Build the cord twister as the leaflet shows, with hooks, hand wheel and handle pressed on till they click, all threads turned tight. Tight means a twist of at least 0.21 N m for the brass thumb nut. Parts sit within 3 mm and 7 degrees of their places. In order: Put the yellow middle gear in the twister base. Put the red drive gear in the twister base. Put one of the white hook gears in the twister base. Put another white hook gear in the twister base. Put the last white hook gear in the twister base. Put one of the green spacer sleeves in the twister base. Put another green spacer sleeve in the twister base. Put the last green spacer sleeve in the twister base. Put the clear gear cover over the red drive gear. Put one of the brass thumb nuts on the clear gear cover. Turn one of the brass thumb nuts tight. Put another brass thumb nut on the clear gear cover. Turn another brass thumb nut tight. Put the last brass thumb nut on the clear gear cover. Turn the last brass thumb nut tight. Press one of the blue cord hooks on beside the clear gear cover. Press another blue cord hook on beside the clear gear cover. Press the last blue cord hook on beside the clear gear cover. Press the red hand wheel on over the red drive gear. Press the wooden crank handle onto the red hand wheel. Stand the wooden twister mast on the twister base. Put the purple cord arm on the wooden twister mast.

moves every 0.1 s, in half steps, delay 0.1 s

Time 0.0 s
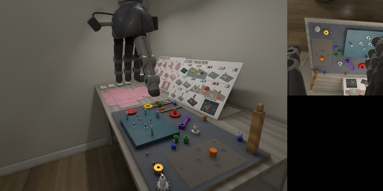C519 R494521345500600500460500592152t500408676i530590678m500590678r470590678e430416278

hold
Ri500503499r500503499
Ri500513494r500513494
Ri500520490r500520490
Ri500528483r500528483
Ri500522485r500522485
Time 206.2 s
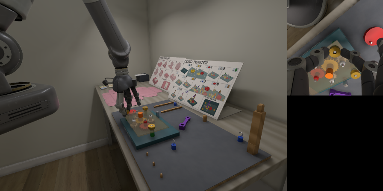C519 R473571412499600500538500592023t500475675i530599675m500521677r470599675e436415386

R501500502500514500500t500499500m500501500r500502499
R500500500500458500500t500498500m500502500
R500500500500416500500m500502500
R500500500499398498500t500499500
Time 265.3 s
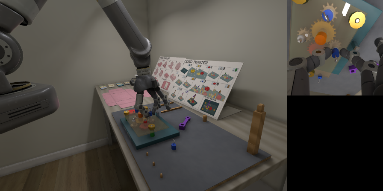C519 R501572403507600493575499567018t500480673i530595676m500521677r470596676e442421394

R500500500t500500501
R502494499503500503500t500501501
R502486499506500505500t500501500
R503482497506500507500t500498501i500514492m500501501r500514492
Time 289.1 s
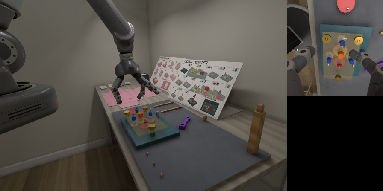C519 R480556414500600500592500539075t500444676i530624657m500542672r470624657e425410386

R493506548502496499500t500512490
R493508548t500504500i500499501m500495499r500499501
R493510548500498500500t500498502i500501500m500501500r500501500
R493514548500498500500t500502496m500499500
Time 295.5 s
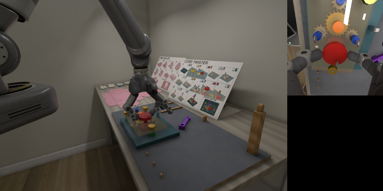C519 R496570390500600500590500543052t500461663i530608669m500536665r470609669e444417383

R498512501
R500510500
R500510500
R500510500
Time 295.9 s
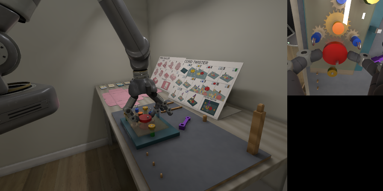C519 R496573391502600500590499543052t500461663i530608669m500536665r470609669e445418384

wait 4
Rt500501500m500498499
Rt500501500m500499500
Rt500499502m500502503
Rt500498504m500503505
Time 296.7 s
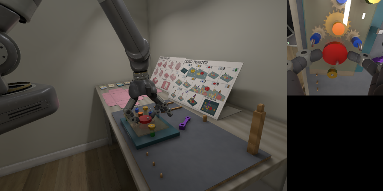C519 R496574391502600500590499543053t500460663i530608669m500537665r470609669e446419384

Rt500496506m500503506
Ri500501499r500501499
Ri500508494m500501501r500508495
R500502500t500499501i500510493m500501500r500510493
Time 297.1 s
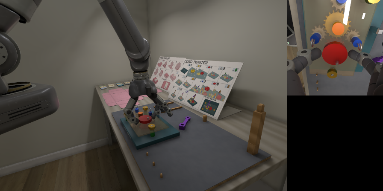C519 R496573391502600500590499543060t500457669i530609669m500540672r470609668e446419384

R500500500t500499500
R499494498t500498499
R499486498501500502500t500498499
R500482500t500499500i500503497r500503498
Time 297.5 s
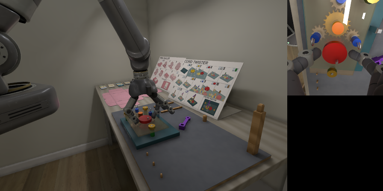C519 R496572390501600500590499543061t500457669i530618662m500541671r470618662e445418384

R502482499t500504496i500507494m500493489r500506495
R500484500t500512489i500506495m500489489
R500490500m500490491
R500498500t500508493m500491497
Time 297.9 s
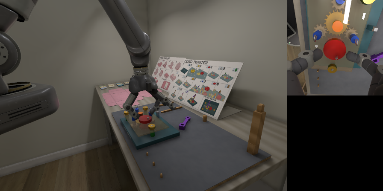C519 R496569390501600500590499543045t500464663i530624657m500532662r470624658e443416383

R501504502m500488499
R500504500t500502500m500495500
R500504500t500502501m500495500
R500504500t500503501m500497500
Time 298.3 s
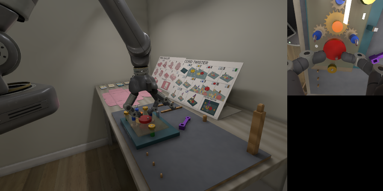C519 R496569390500600500590500543030t500469657i530624657m500523660r470624657e443416383

R500504500t500504501
R500504500t500507500
R500504500501500502500
R500504500t500505500
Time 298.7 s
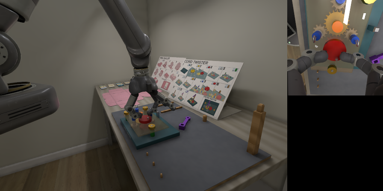C519 R496570390500600500590500543022t500474658i530624657m500520660r470624657e444417383

R500504500t500501499i500500501m500496498r500500501
R500504500t500505497i500495505m500488494r500495505
R500504500t500501499i500499501m500497499r500499501
R500504500t500501501i500501499m500504502r500500499
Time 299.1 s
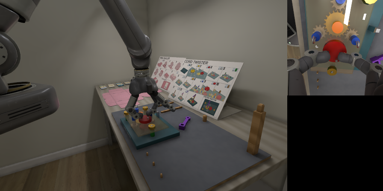C519 R496571391500600500590500543011t500478656i530623659m500513657r470623659e445418384

R499506498i500503497r500503497
R499508498r500504496
R500510500i500503497r500503497
R500510500r500503497
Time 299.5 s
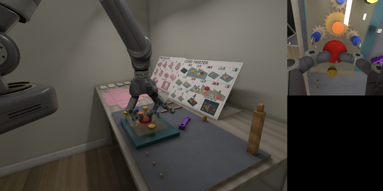C519 R496572390500600500590500543017t500479658i530622660m500519660r470621660e446418384

R500514500i500504496
R501518502m500501501r500503497
R501522502m500501502
R500526500t500502500i500502498m500497500r500504496
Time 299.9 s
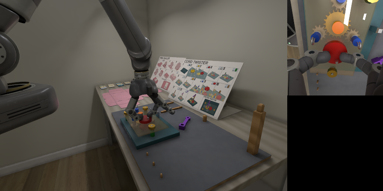C519 R496573390500600500590500543018t500478656i530622660m500519658r470619662e446419384

R501528502t500507498i500499501m500490497r500502498
R501530502t500512496i500496503m500482492r500499501
R502528501t500517494i500494505m500476487r500496503
R505524503t500512498i500492506m500484493r500495504
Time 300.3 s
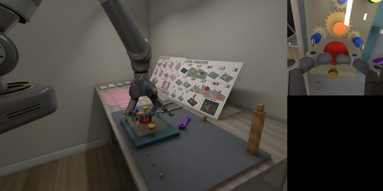C519 R495574390499600500590501543000t500484651i530618662m500507652r470616664e447420384

Rt500505502i500492506m500494499r500493505
Rt500501504i500492506m500499502r500493505
Rt500498505i500492505m500504504
R503518503t500495506i500495503m500508506r500496502
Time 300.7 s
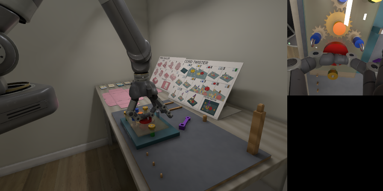C519 R495575390500600500590500543000t500487650i530610669m500505652r470609670e448420384

R503512503t500495507m500509507r500499501
R502508501t500494507i500498501m500509507
R502504501i500500499m500509506
R501496502t500494505i500502498m500509505r500504497
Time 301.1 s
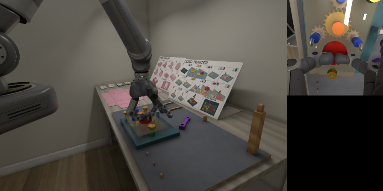C519 R496574390500600500590500543000t500485652i530604672m500509654r470608671e447420384

R498486501i500504497m500508505r500507495
R498470501t500496503i500507496r500508494
R500452500t500497502i500518487m500504502r500510492
R500452500i500515488r500510492
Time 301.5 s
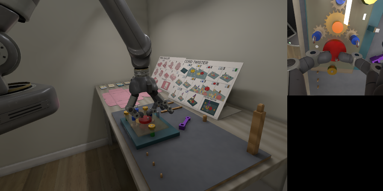C519 R496569391500600500590500543013t500480657i530610668m500517659r470614666e444417383

R500462500t500498501i500512491r500509492
R500478500
R500490500
Rr500505496
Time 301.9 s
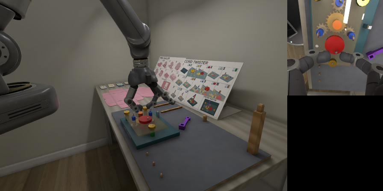C519 R496562391500600500590500543017t500479658i530625657m500519660r470621661e438413380

Rr500505496
hold
Rt500497503m500503503
Rt500483514m500518513
